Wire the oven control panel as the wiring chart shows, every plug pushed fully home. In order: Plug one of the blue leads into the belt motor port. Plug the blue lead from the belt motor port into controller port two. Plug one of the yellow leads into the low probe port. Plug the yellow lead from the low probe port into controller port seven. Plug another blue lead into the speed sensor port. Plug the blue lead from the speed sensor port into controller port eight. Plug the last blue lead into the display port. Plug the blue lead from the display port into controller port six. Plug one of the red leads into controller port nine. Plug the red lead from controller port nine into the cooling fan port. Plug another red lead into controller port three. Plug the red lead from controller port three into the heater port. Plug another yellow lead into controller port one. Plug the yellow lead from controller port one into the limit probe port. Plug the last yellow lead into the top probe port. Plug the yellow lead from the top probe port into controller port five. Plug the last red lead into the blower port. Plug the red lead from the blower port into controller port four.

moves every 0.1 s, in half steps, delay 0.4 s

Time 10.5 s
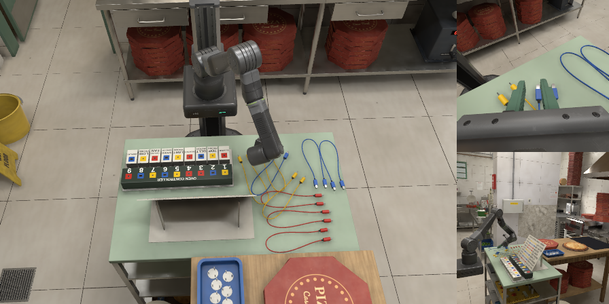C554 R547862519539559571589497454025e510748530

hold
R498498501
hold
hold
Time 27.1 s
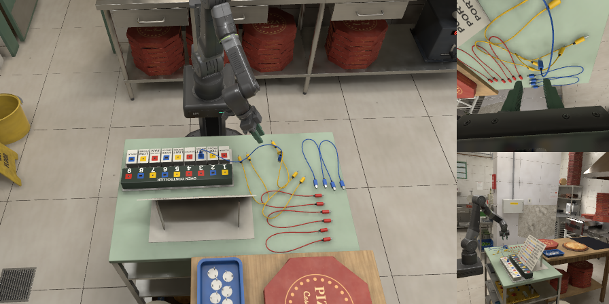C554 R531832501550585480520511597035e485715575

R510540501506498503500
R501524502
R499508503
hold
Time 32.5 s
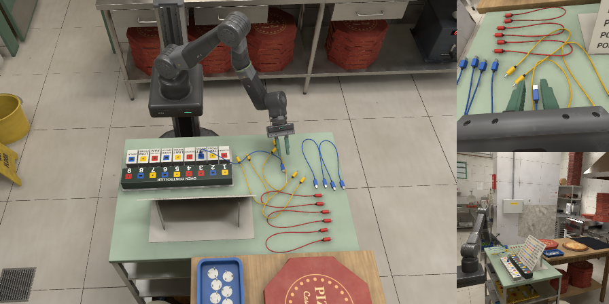C554 R554859502515565425401504484025e501746566

R496496509505488502500
R492496518511476503500
R492512518513472507500
R498534513514476508500
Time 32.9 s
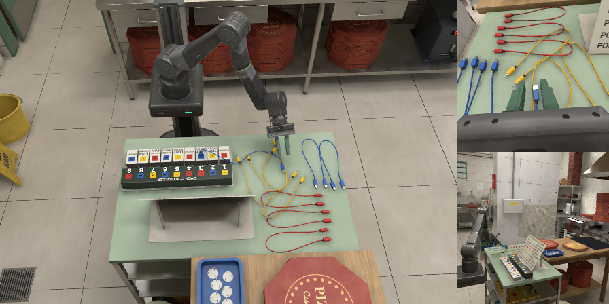C554 R554859502515565425401504484025e501745566

R503542498505496504500
R503536489494518501500
R501526490488526500500
R500516496488522500500
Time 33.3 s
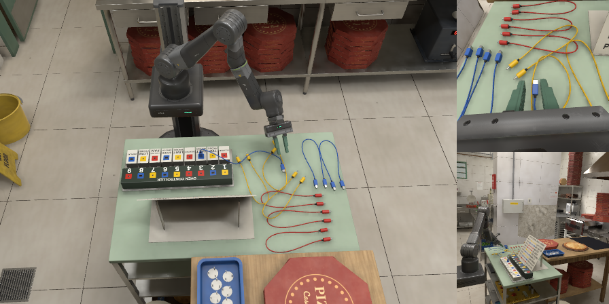C554 R553860504523570432404503471025e496742565

R496508498493514499500
hold
hold
hold
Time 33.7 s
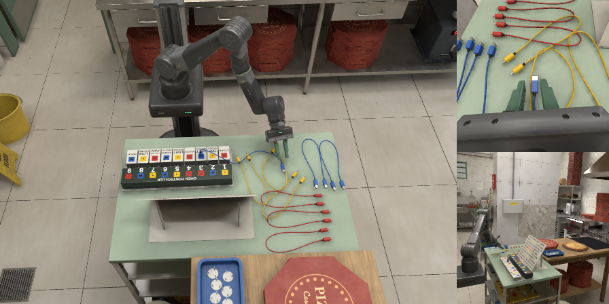C554 R554868503517569430403501477025e503749563

R499510498
R501520493
R501528490
R501530490500502500500
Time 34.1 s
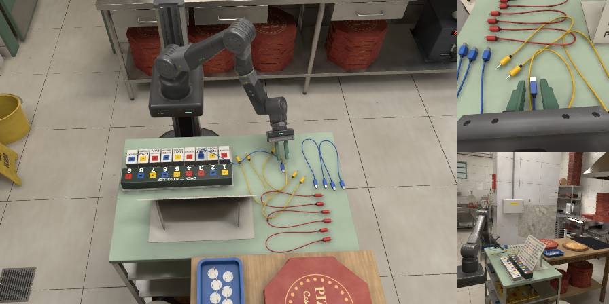C554 R554869502512567427401500483025e505752564

R500528496
R499522498
R498516501
R498510501
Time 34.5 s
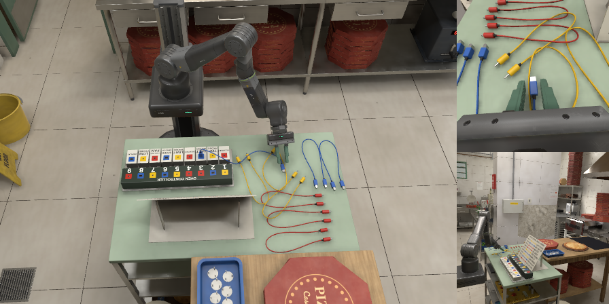C554 R555874501512567427401500484025e507755562

hold
hold
R498498501499500498475
hold
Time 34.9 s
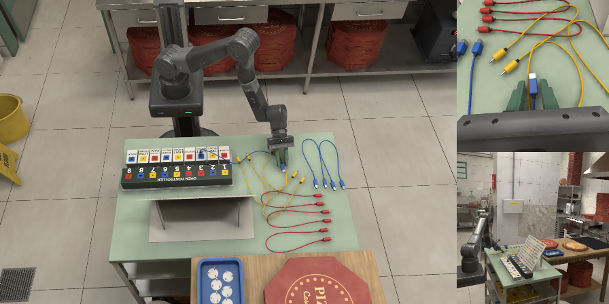C554 R555879500511567427401500484025e509759560

hold
hold
hold
hold
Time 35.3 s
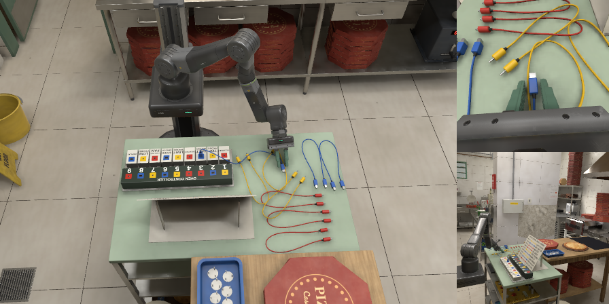C554 R555879500512567427401500484025e509760560

hold
hold
hold
R496478509
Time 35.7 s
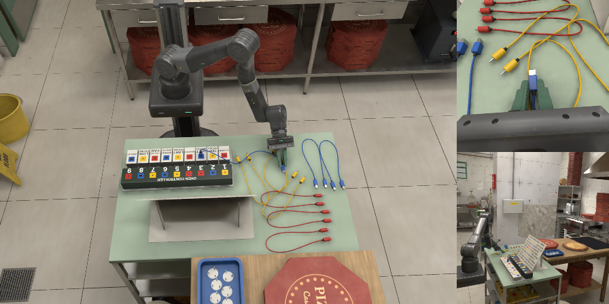C554 R555879500512567427401500484014e509760560

R495458516
R492446523
R490444526
R489440529
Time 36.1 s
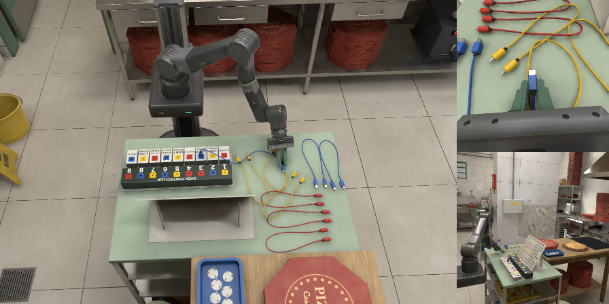C554 R555879500512567427401500484014e509760560

R488438532
R485438534
R484438537
R482440538
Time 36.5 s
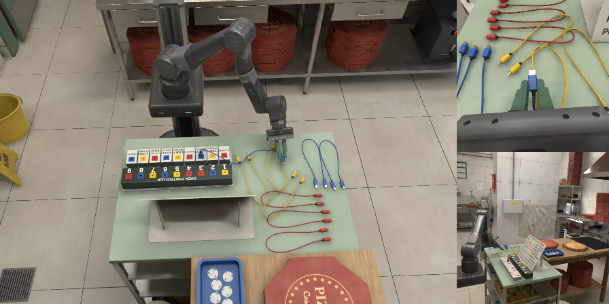C554 R554868505512567427401501484014e506751565

R480442539
R478446538
R478452538
R480458534
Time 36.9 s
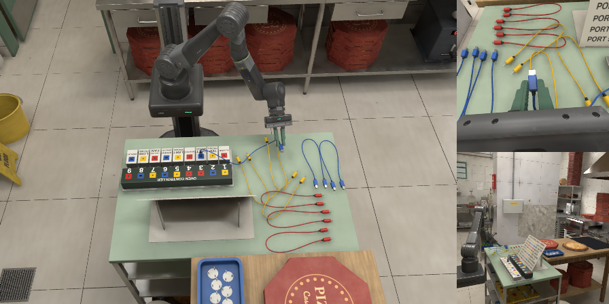C554 R551855513512567427401501484014e499741573

R482466529
R488478516
hold
hold
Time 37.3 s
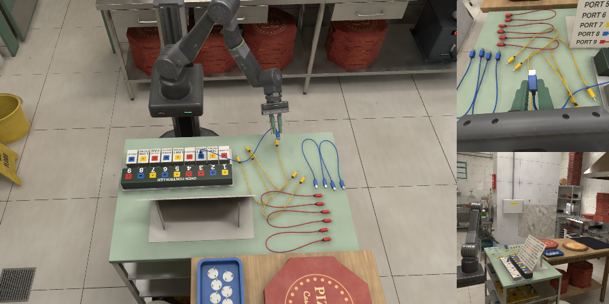C554 R547844521512567427401501484014e491732582

R498500501
hold
hold
hold
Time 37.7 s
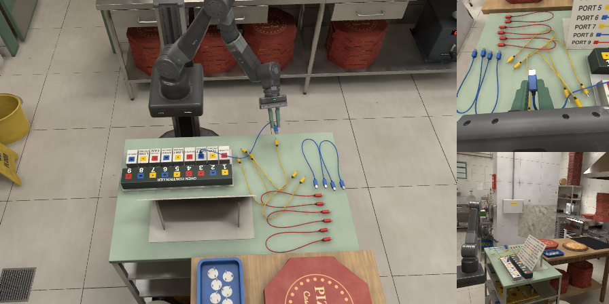C554 R545840524512567426401500484014e487728585

hold
hold
R497476499499506489500
R497452499497516474500
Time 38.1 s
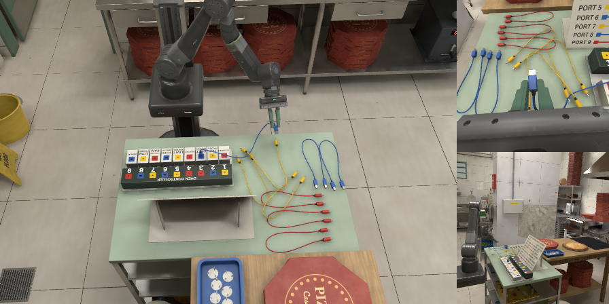C554 R545840524512567426401500484014e487728585

R489440501497524463500
R481440506497528454500
R460442515500532447500
R441450522502536443500
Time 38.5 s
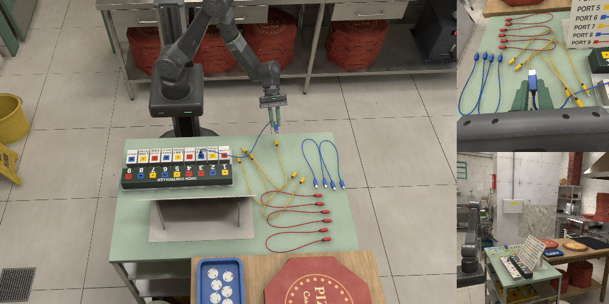C554 R545837524513565426401506488014e486728586

R422462525505538440500
R412478522508540438500
R409506510512544440500
R412532495515546445500
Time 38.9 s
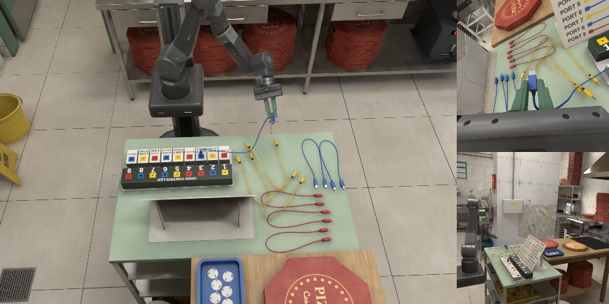C554 R539825526518559421409540509014e475721589

R421550478516548447500
R427556468519552448500
R432554461519552448500
R439548457516552447500
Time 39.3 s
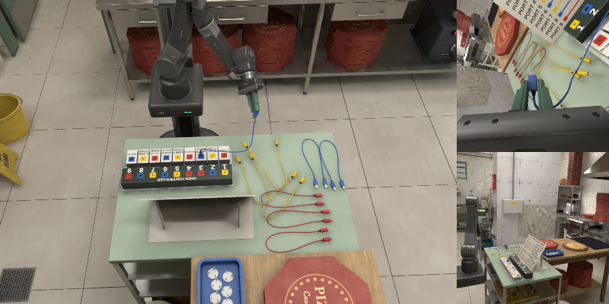C554 R521823530519555419442573536014e462716592

R443538452514552448500
R446530450513552449500
R449520446510550448500
R451514442507550448500
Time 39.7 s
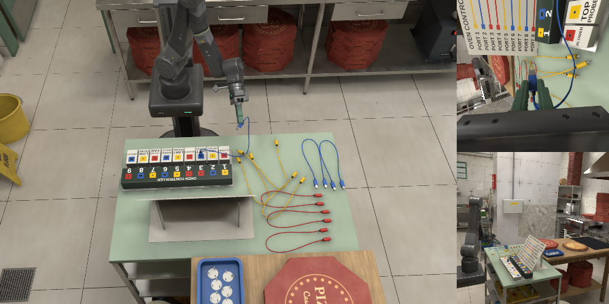C554 R504835522510560420497580560014e464718582

R453508441506548446500
R457504440506548446500
R457506440506546446500
R460510442505544449500
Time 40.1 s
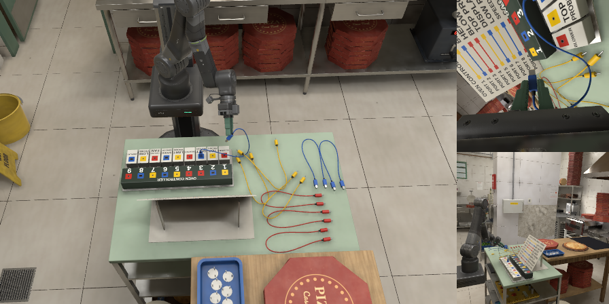C554 R495840512505563422543569558014e463719575

R462518446507542452500
R467528450509540456500
R474540462512534461500
R481548474515530466500
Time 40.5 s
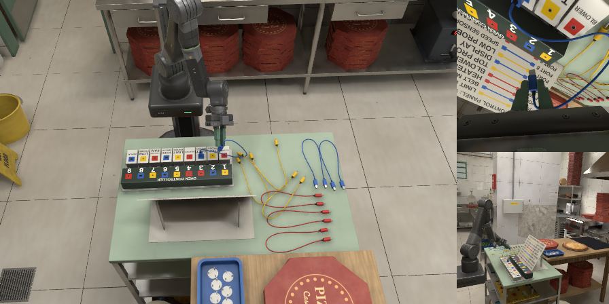C554 R486842499503564423583541538014e457720566

R488550486514522476500
R495544496513514486500
R498526501508506493500
hold
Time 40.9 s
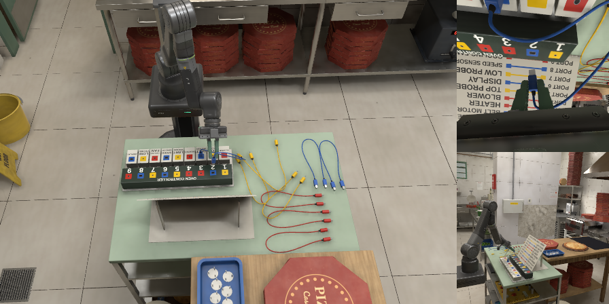C554 R479849489503569428598511514014e453724556

hold
R499498503
hold
hold
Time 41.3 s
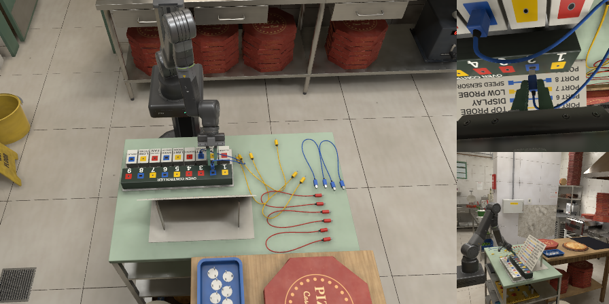C554 R478857487503574433600500505014e453728548

R499500498
R500502496
R501504493
R500506496
R499506498
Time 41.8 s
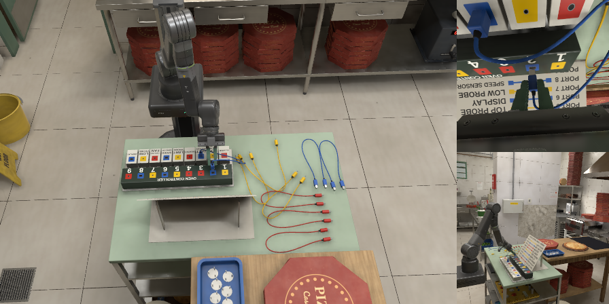C554 R478857488503574433600500505014e453728548

R497506499
R498506501
R499508503
R501510502
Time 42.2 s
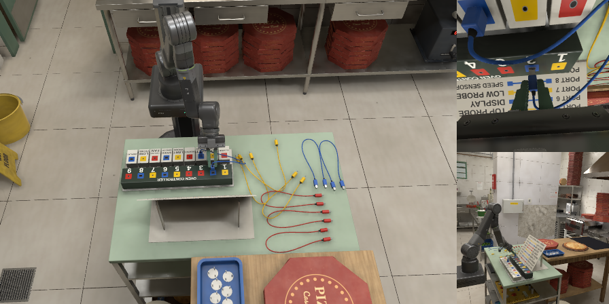C554 R478858486503574433600501506014e453729547

R499512503502500499500
R498514504
R499520503
R499524503
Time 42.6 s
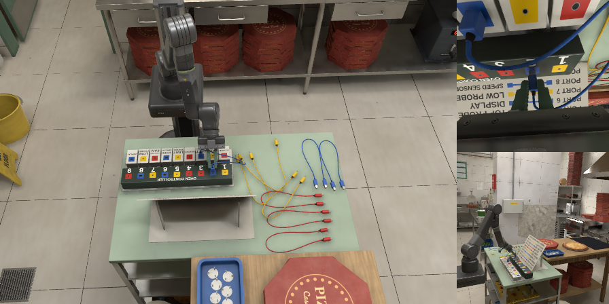C554 R478860486503574432600500505014e453730545

R499494498502500499500
hold
R498490501500500500500
hold
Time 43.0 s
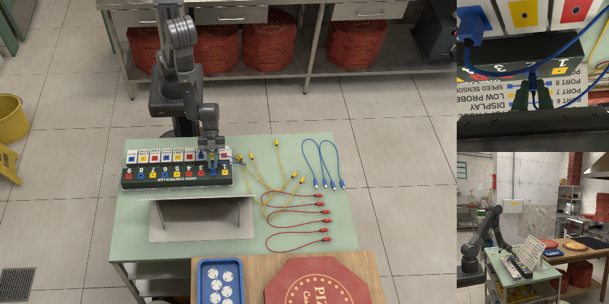C554 R479862486504573432600500505014e454731543

hold
hold
R498500501503500501500
R498504501507500501500
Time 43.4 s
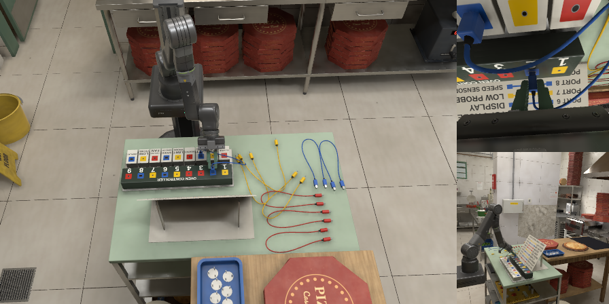C554 R479861486504574433600500505014e453731544

R498510501509500500500
R500516500510500501500
R500516500512500500500
R500516500513500502500
R499516498514500501500
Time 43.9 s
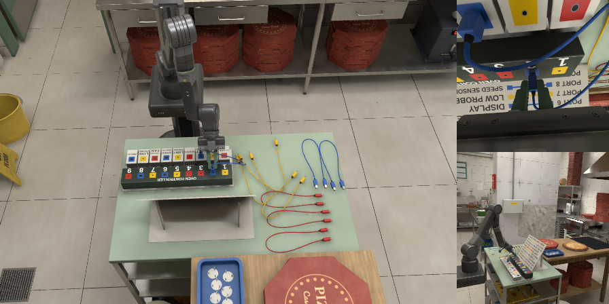C554 R479861486504576435600500505014e453730545

R499516498514500501500
R499518498513500499500
hold
hold
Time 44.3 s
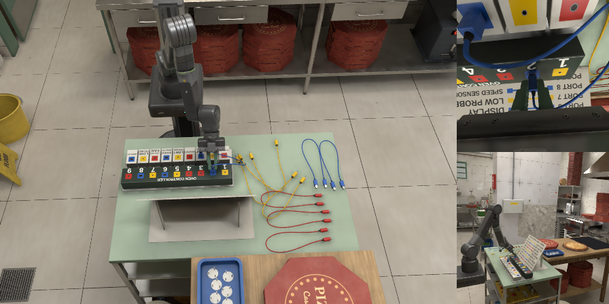C554 R479862485503580439600500505014e453730545

hold
R499498498503500501500
R499496498504500500500
R499490498
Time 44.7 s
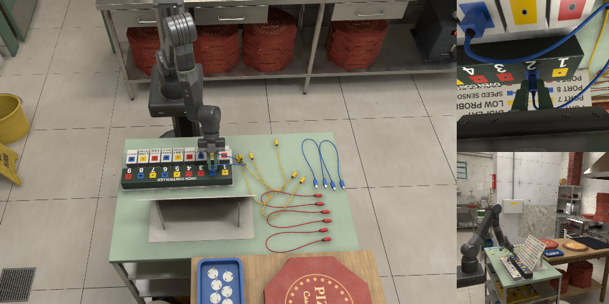C554 R479862485503582443600500505014e454730545

R498484497502500499500
R494484485
R494486473
R501486469
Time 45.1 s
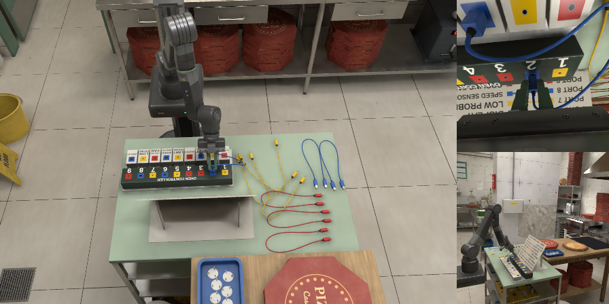C554 R479862485503584445600500505014e454730546

R511486471
R519486485
R523486496
R518486508
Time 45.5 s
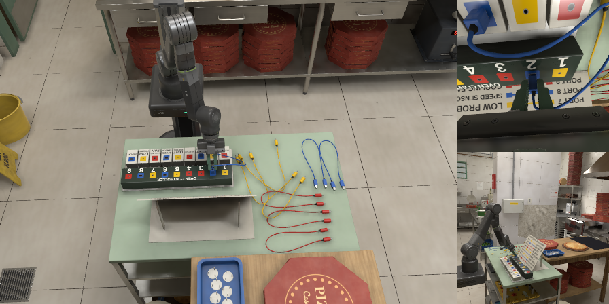C554 R478862485504585448600499506014e453729546

R507486517
R494488517
R483488514
R476494502
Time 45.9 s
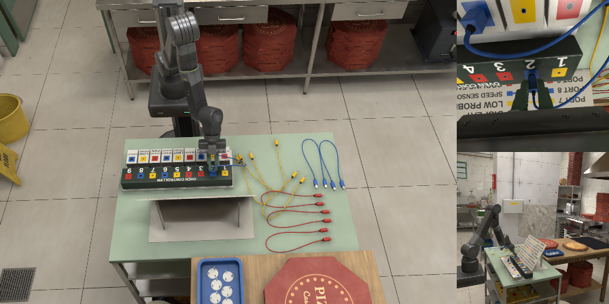C554 R479861484501585447600502504014e456730547

R477500488
R485502478
R495504480
R506504494
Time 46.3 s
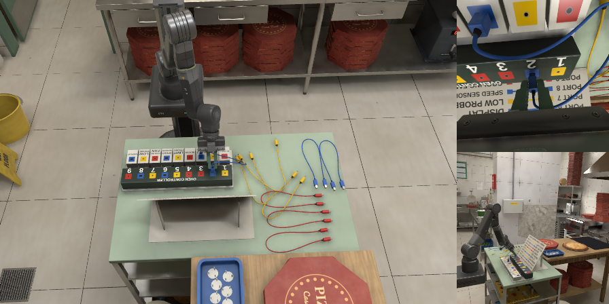C554 R478860486504583445600499506014e453728548

R508504507
R506504510
hold
hold
